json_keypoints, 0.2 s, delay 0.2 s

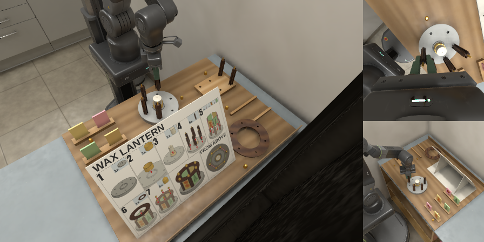R 388 -26 151, 0 1 -100, 87 -49 0, 15. Base. Camera 944 -339 760, -44 35 -83, 61 79 1
{"arm": {"points": [387.3, -26.8, 271.4, 372.3, -17.1, 151.4, 402.9, -34.2, 151.4]}, "base": [0.0, 0.0, 0.000]}

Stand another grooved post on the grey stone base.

{"arm": {"points": [384.4, -32.5, 258.8, 372.0, -25.3, 138.9, 396.4, -39.1, 138.8]}}
